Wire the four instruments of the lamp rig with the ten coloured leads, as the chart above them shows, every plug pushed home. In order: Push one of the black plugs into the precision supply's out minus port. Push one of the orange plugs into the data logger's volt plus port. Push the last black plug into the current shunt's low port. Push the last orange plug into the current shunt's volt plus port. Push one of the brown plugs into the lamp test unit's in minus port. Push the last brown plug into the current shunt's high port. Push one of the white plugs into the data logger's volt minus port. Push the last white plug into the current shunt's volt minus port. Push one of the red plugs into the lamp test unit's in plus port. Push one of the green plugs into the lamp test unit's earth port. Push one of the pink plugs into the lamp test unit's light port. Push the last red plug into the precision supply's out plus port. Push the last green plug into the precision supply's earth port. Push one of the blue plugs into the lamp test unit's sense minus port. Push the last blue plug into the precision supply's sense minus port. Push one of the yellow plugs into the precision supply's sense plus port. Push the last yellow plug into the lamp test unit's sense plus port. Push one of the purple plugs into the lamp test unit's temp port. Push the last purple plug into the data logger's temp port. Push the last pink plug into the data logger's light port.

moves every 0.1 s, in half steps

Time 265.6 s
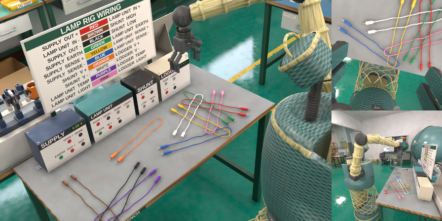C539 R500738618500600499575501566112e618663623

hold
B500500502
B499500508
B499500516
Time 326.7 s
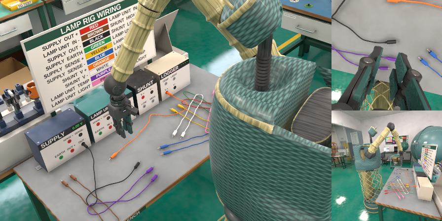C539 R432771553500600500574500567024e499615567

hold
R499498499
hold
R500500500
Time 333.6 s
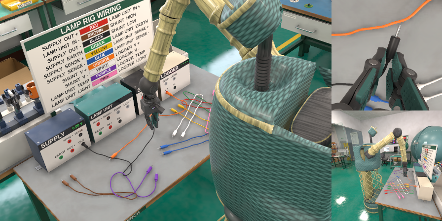C539 R457809611497600505587501549013e508644618

R536502611501458499500e598530592
R524506594501466499500e579532571
R512510576501476499500e556532552
R498512551501488501500
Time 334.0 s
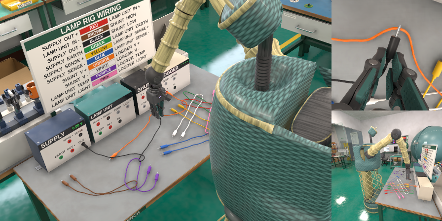C539 R461811630496600504574500567013e526651635

R492510529501496501500
R494506511
hold
R499500499
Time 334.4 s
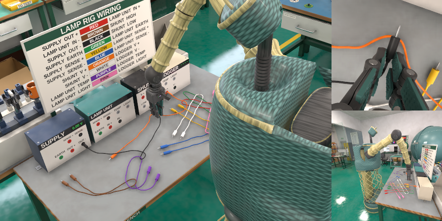C539 R461812632496600504573500568013e527654637

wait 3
R499498499
hold
R499498499
hold
hold
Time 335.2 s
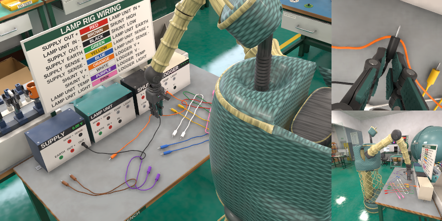C539 R460812632496600504573500568013e527654637

R487500512
R475500526500498500500
R475500529
R482500522
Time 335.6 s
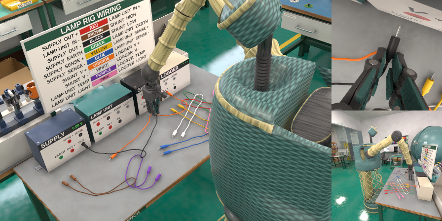C539 R456812637496600504573500568013e527657638

R485500516e504512507
R487498512e503510506
Re500506503
R497500503
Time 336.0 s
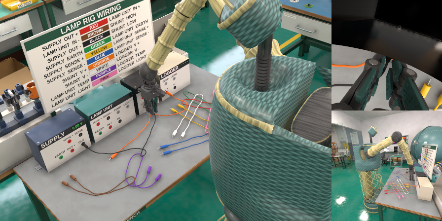C539 R454812639496600504573500568013e528659640

hold
hold
R491498508
R484498515
R484498518
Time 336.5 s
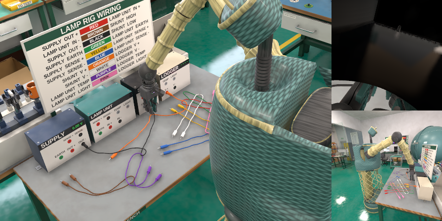C539 R453812640496600504573500568013e528660640

R485500514
R487500512503500503500
R493500507
R496498504
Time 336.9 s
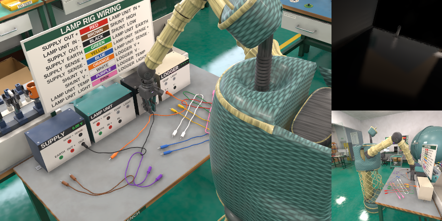C539 R452812642496600504573500568013e528661640

R497498503
hold
hold
R499498499
R500498497
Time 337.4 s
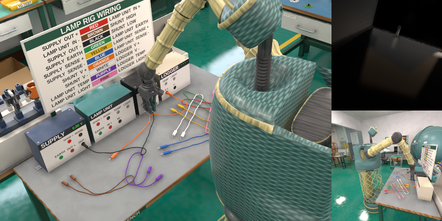C539 R452812642496600504573500568013e528660640

hold
hold
R502498496500500500511
hold
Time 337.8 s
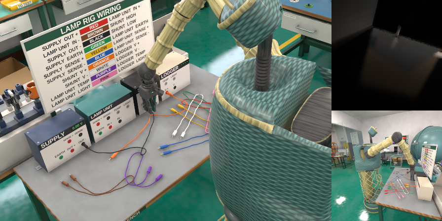C539 R452812641496600504573500568015e527660640

R501498499
hold
hold
hold
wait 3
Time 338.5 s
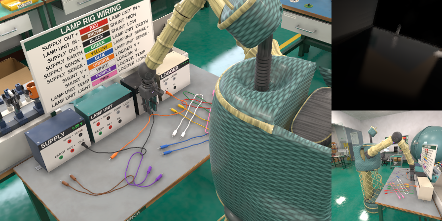C539 R452812641496600504573500568024e528660640

hold
R499480493500498500500e511490500
R495460483500494500500e516478496
R483458464499478499500e507484496
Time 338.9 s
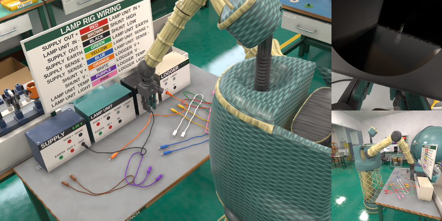C539 R451807639495600504570500571024e529657639

R470468444497460497506e494498497
R458486427497446494500e476512495
R450500419497440494500e461522490
R448506417497436494500e452526487
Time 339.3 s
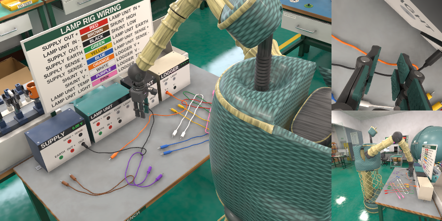C539 R442804623498600501536500593030e525659638

R450504419497436494500e451528485
R452504419499436493500e448528482
R452506419499434493500
R451506420500434494500
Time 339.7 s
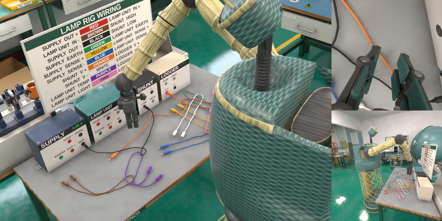C539 R431806606503600501487500599030e513664634

R452504422500434494500e443524471
R451504420500436494500e443526468
R451506420502436496500e439524461
R448506417503438497500e438518454
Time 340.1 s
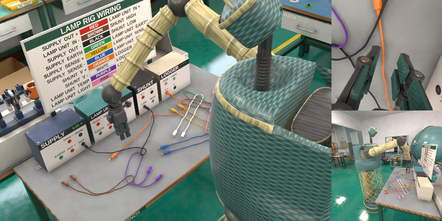C539 R421807589506600504442500582030e500669626

R450508419504444496500e438520451
R459510432503454497500e447522457
R468516448501466499500e459522467
R480518469500482500500
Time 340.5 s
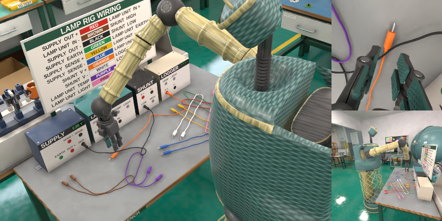C539 R412809576506599508420500560030e489674617

R489518483500494500500
R498512491
R500504497
hold
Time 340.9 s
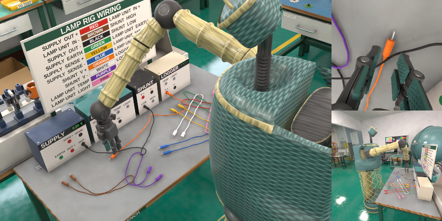C539 R412812574506599508419500559030e486676615

hold
hold
hold
R503514500
R506530500501504501500
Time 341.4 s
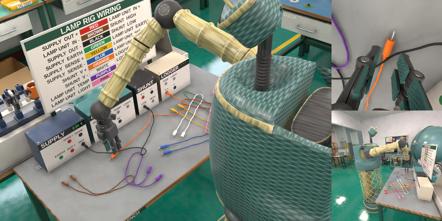C539 R412812574506599508419500559030e486676615

R504534502
R501528501
R503520500e497518503
R503514500
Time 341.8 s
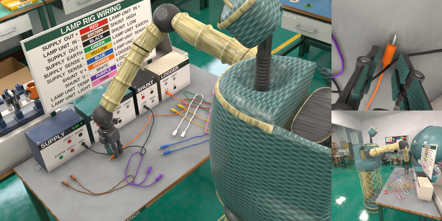C539 R412819574506599509421499561030e484680614

hold
hold
hold
R500502500499500499470
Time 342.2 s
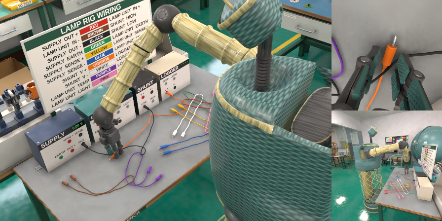C539 R413819574506599509421499561030e484680614

hold
R500502500501500499500
hold
hold
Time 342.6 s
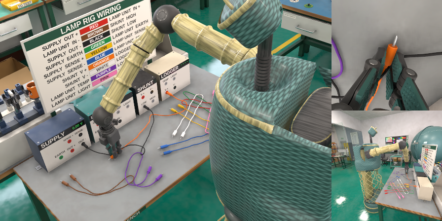C539 R412820575506599509421500561013e484681614

hold
hold
R506480503
R511458509500504500500
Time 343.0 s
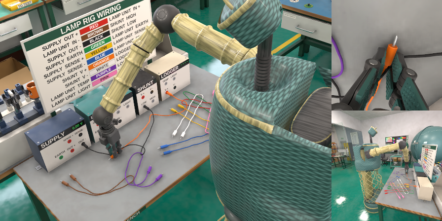C539 R413818575506599509420500561013e485679614

R522446524500520500500
R537448540500538500500e545458532
R551460559499552499500e556464543
R564472569499560499500e559468544
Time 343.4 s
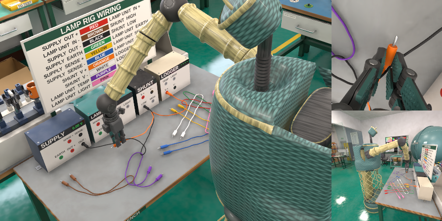C539 R420808583507599507438499578013e494670620

R566480572499566499500e563466542
R565482571500566497500e562468538
R562482571500566497500e561474536
R559482570500566497500e562474535
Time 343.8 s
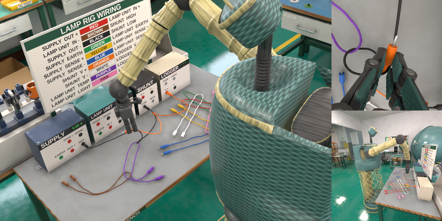C539 R434804598510599502482500598013e508663629

R559482570500566497500e565472532
R559484570501566499500e564474528
R558484572501566499500e567476528
R556484573501564499500e568478527
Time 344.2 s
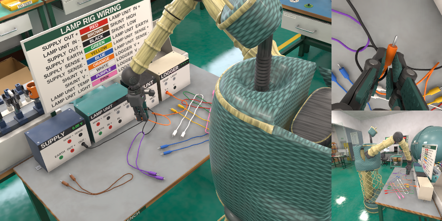C539 R446800613510599497532500595013e522658636

R556486576501562499500
R552488577500558500500
R537488569500546500500
R520492557501532499500e538500517
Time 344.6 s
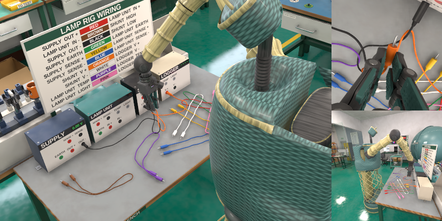C539 R457798629508599492568501573013e535654641

R504496543501518499500e519508512
R493498528e505506506
R494498514e499504501
hold
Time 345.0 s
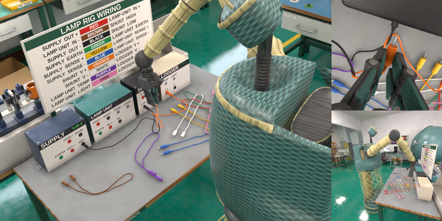C539 R457797636508599492574500568013e538656642

hold
hold
hold
hold
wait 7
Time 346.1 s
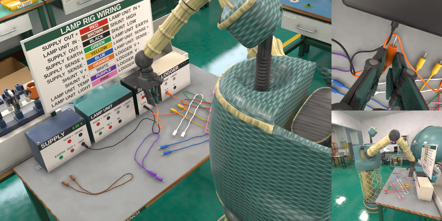C539 R457797636508599492573500568013e538656642

R488500508
R478500517501500501500
R478502520
R482500519
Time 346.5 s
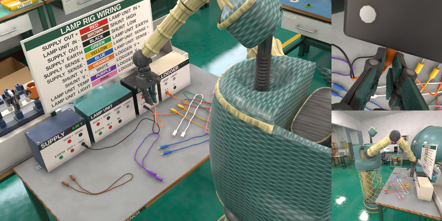C539 R454797639507599492573500568013e536657642

R485498516
R485498514
R484500515
R482500516
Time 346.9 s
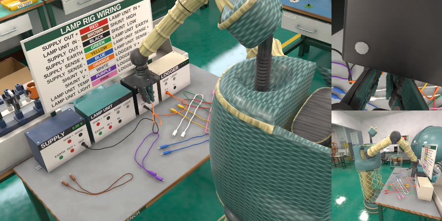C539 R451797643507599492573500568013e535659643

R484500515
R485500516
hold
R493500507
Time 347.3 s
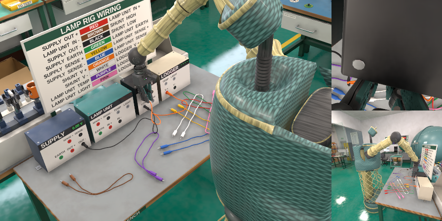C539 R449797644508599492573500568013e533660643

R494500505
R496500504
hold
hold
R499500501e507502505
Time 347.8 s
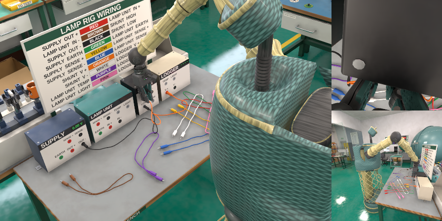C539 R449797644508599492573500568013e533660643

R501500499e508500503
hold
hold
R500498497
hold
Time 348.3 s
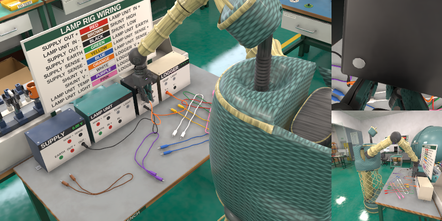C539 R449797644507599492573500568013e534660643

R500498497500498500511
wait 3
R500500500
hold
hold
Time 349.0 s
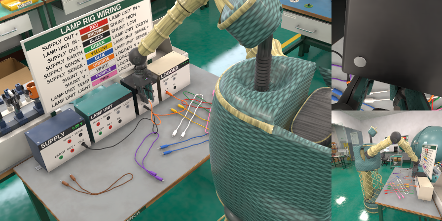C539 R449797644507599492573500568024e534660643

R499478493
R494456481
R475450455501502501500
R456460429503502503506e467468470
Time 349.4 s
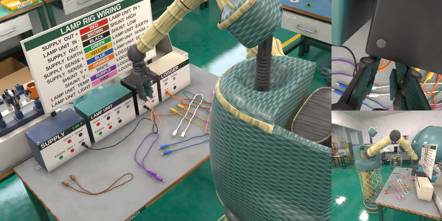C539 R447790639507600493573500568024e534655640

R440482408503502503500e444480462
R429504397503502503500e423490454
R428518392e410498447
R427520391503502503500e409502442
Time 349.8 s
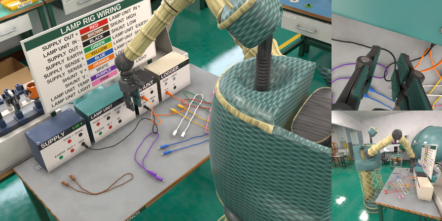C539 R433790618505600495574500567030e518652630

R427522391504502504500e412506440
R425522392504502504500e414506436
R427522394503502503500e415510431
R427522394503502506500e417512427
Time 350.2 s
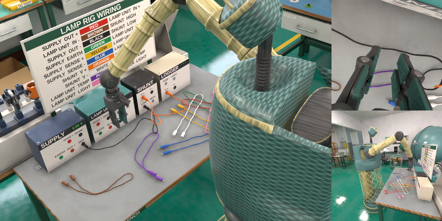C539 R417794595503600498575499566030e499653616

R428522392503502506500e420516424
R427520394504502504500e423520422
R425522395504502504500
R424522394
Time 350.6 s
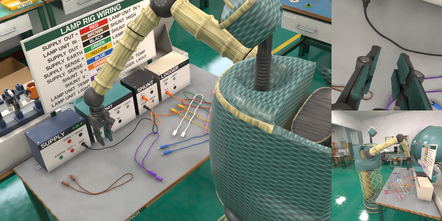C539 R401799572500600500576499565030e482658599

R424522394501500504500e434534417
R424522396504502504500e440538417
R426524399504502504500e443542417
R428524404503502506500e449544421
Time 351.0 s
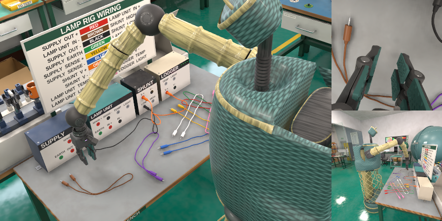C539 R385804550499600503577499564030e468666580

R441526421
R454526439503500503500
R470522462
R484520480
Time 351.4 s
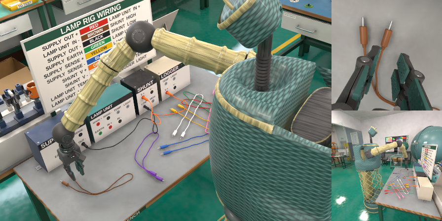C539 R374810536497600504577499563030e461675568

R495512494
hold
hold
hold
